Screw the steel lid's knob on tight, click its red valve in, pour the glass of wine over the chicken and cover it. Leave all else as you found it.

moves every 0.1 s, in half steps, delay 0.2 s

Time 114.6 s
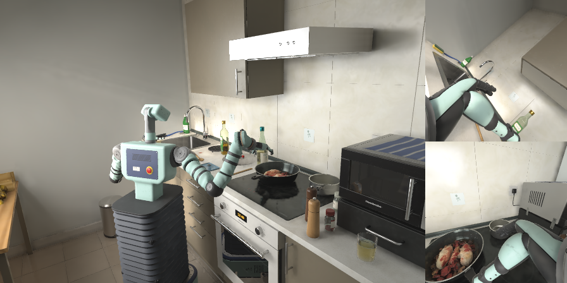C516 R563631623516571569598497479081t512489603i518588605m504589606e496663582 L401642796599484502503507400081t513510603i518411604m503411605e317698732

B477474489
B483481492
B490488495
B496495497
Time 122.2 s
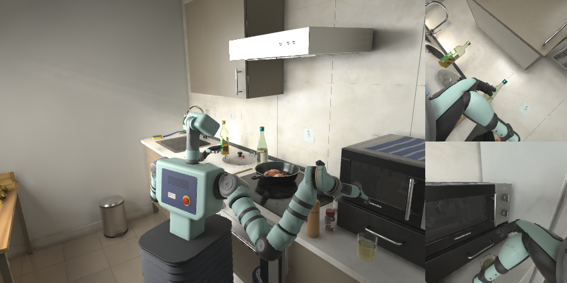C516 R615631484533571562589497455081t512489603i518588605m504589606e540663466 L502642694596484477478507403081t513510603i518411604m503411605e404698655

hold
hold
hold
hold
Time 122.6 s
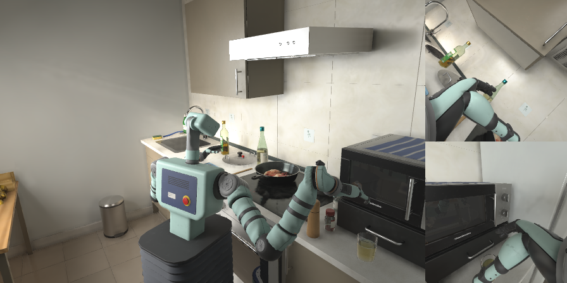C516 R615631484533571562589497455081t512489603i518588605m504589606e540663466 L502642694596484477478507403081t513510603i518411604m503411605e404698655

hold
hold
hold
hold
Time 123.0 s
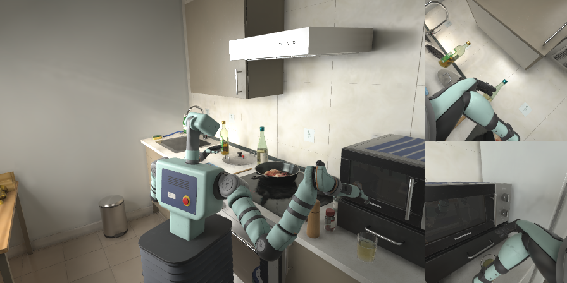C516 R615631484533571562589497455081t512489603i518588605m504589606e540663466 L502642694596484477478507403081t513510603i518411604m503411605e404698655

hold
hold
hold
hold
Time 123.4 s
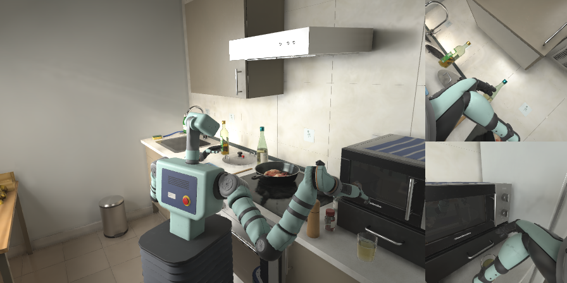C516 R615631484533571562589497455081t512489603i518588605m504589606e540663466 L502642694596484477478507403081t513510603i518411604m503411605e404698655

hold
hold
hold
R503512494
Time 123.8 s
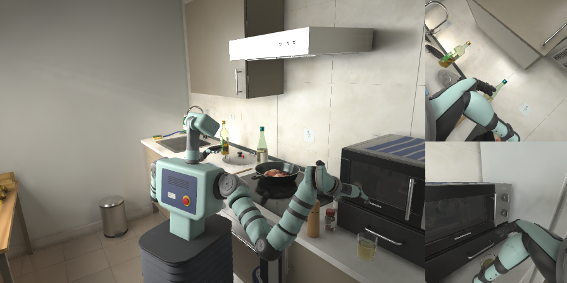C516 R615631484533571562589497455081t512489603i518588605m504589606e540663466 L502642694596484477478507403081t513510603i518411604m503411605e404698655

R508530486503498500500
R514544477504496499500
R518556473504496499500e511548528
R521566470506496500500e516550532
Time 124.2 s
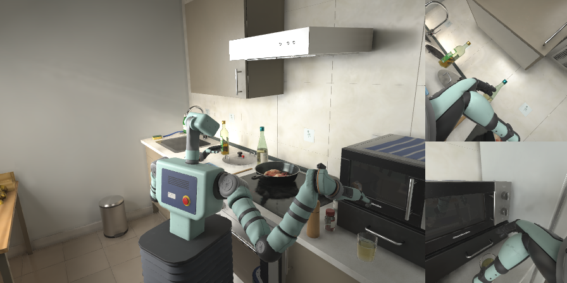C516 R617636482533570564590498456081t512489603i518588605m504589606e540669468 L502642694596484477478507403081t513510603i518411604m503411605e404698655

R524572470506496500500e514548534
R525572469504496499500e514544534
R523568469504496499500e514534531
R518560473503498500500e513526527
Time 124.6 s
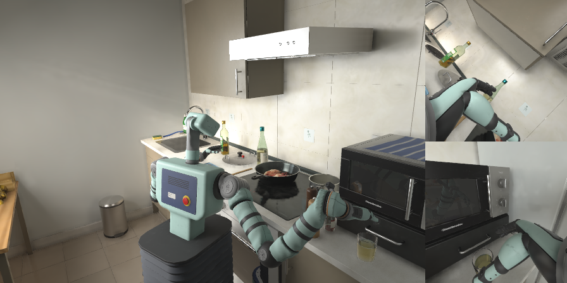C516 R622652476531567568591499459081t512489603i518588605m504589606e544680476 L502642694596484477478507403081t513510603i518411604m503411605e404698655

R514548480503498500500e511520523
R510534484
R506520489
R501508496500500500500
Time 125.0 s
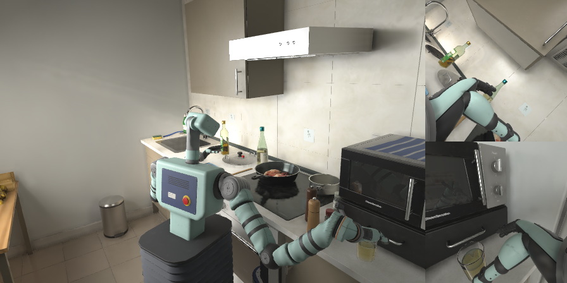C516 R627665471529564571592500462081t512489603i518588605m504589606e546684480 L502642694596484477478507403081t513510603i518411604m503411605e404698654

R499500499
hold
hold
hold
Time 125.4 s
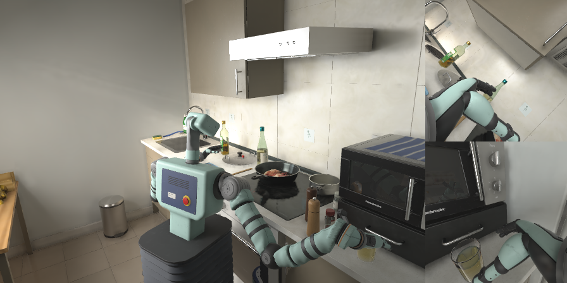C516 R628667470529564571593500462081t512489603i518588605m504589606e546684481 L502642694596484477478507403081t513510603i518411604m503411605e404698654

hold
hold
hold
hold
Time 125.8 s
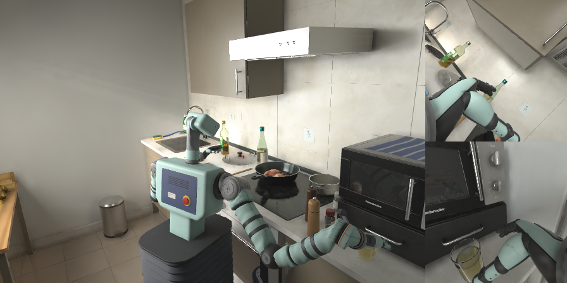C516 R628667470529564571593500462081t512489603i518588605m504589606e546684481 L502642694596484477478507403081t513510603i518411604m503411605e404698654

hold
hold
hold
hold
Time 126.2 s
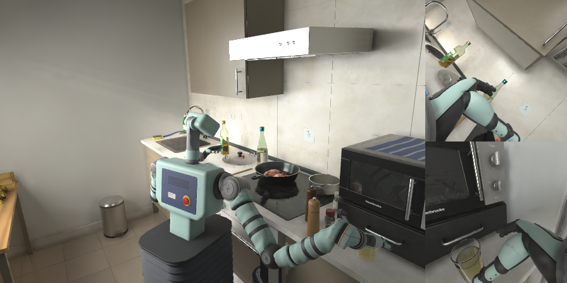C516 R628667470529564571593500462081t512489603i518588605m504589606e546684481 L502642694596484477478507403081t513510603i518411604m503411605e404698654

hold
hold
hold
hold
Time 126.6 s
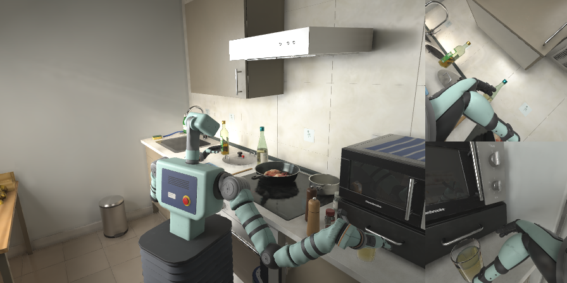C516 R628667470529564571593500462081t512489603i518588605m504589606e546684481 L502642694596484477478507403081t513510603i518411604m503411605e404698654

hold
hold
hold
hold
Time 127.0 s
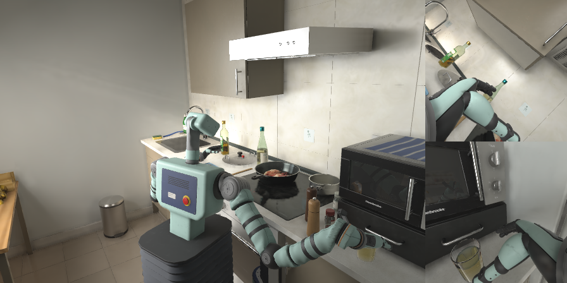C516 R628667470529564571593500462081t512489603i518588605m504589606e546684481 L502642694596484477478507403081t513510603i518411604m503411605e404698654

hold
hold
hold
hold
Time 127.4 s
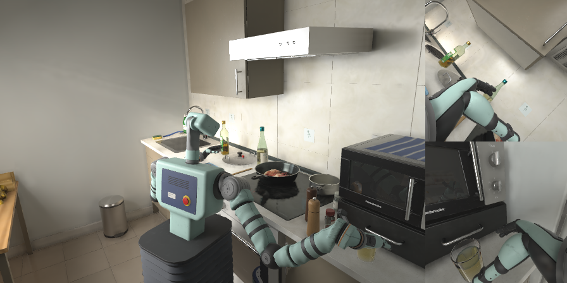C516 R628667470529564571593500462081t512489603i518588605m504589606e546684481 L502642694596484477478507403081t513510603i518411604m503411605e404698654

hold
hold
hold
hold
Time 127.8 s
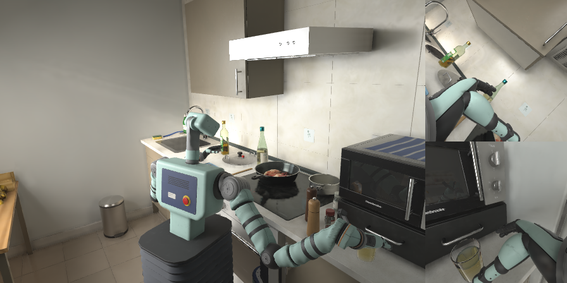C516 R628667470529564571593500462081t512489603i518588605m504589606e546684481 L502642694596484477478507403081t513510603i518411604m503411605e404698654

hold
hold
hold
hold
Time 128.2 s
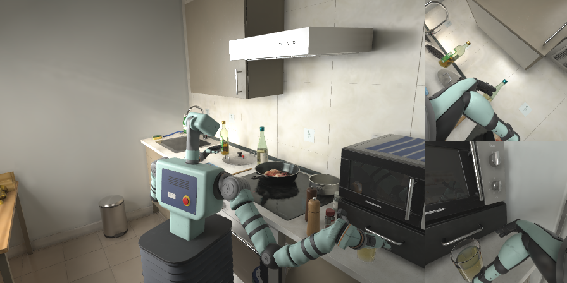C516 R628667470529564571593500462081t512489603i518588605m504589606e546684481 L502642694596484477478507403081t513510603i518411604m503411605e404698654

hold
hold
hold
hold
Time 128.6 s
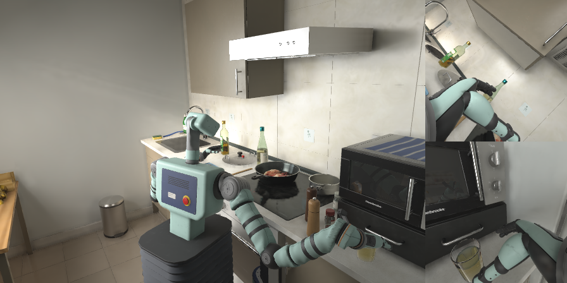C516 R628667470529564571593500462081t512489603i518588605m504589606e546684481 L502642694596484477478507403081t513510603i518411604m503411605e404698654

hold
hold
hold
hold
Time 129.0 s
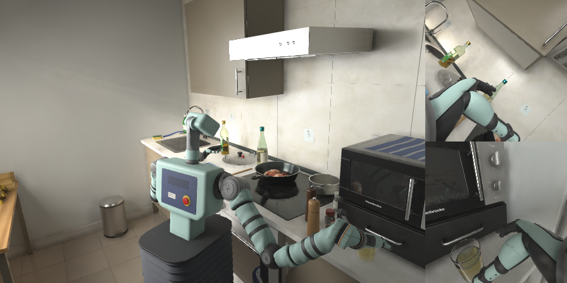C516 R628667470529564571593500462081t512489603i518588605m504589606e546684481 L502642694596484477478507403081t513510603i518411604m503411605e404698654

R503506511
R510520527
R514534540
R517542548e509538545
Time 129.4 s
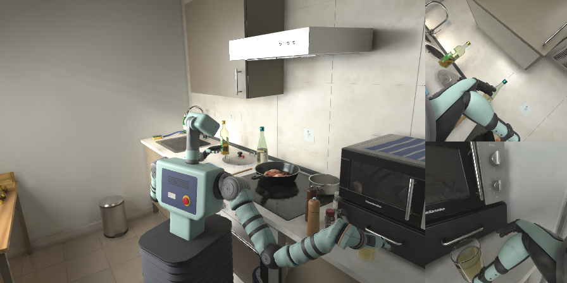C516 R629669472529565571593500462081t512489603i518588605m504589606e547686483 L502642693596484477478507403081t513510603i518411604m503411605e404698654

R517540548
R517530545
R513520535
R509510523
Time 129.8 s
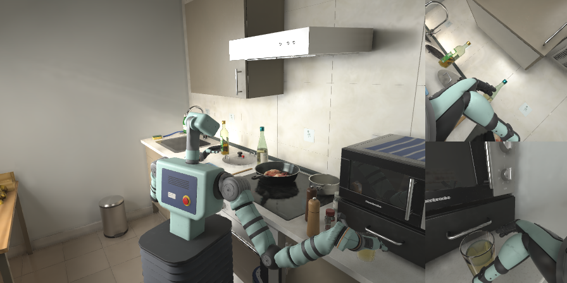C516 R633678482529565571592500462081t512489603i518588605m504589606e548694492 L502642694596484477478507403081t513510603i518411604m503411605e404698654

R503502511
hold
hold
hold
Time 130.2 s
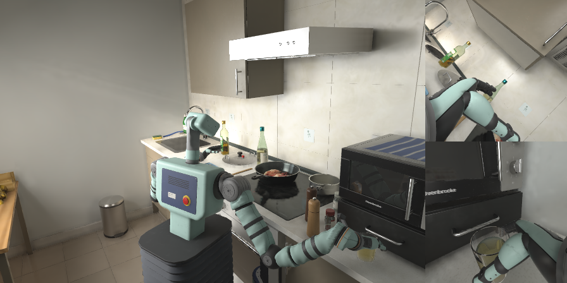C516 R635681487529564571593500462081t512489603i518588605m504589606e549695494 L502642694596484477478507403081t513510603i518411604m503411605e404698654

hold
hold
hold
hold
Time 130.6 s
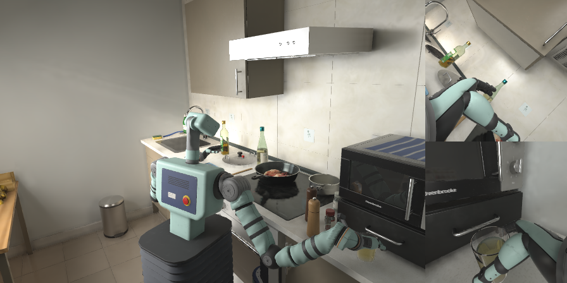C516 R635681487529564571593500462081t512489603i518588605m504589606e549695494 L502642694596484477478507403081t513510603i518411604m503411605e404698654

hold
hold
hold
hold
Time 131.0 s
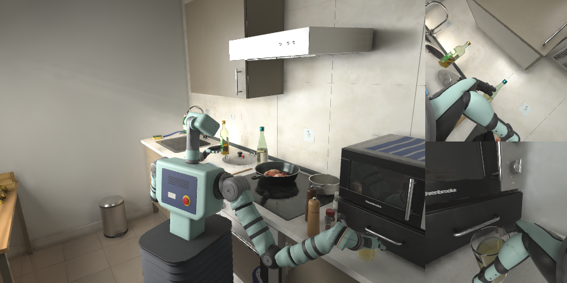C516 R635681487529564571593500462081t512489603i518588605m504589606e549695494 L502642694596484477478507403081t513510603i518411604m503411605e404698654

hold
hold
hold
hold
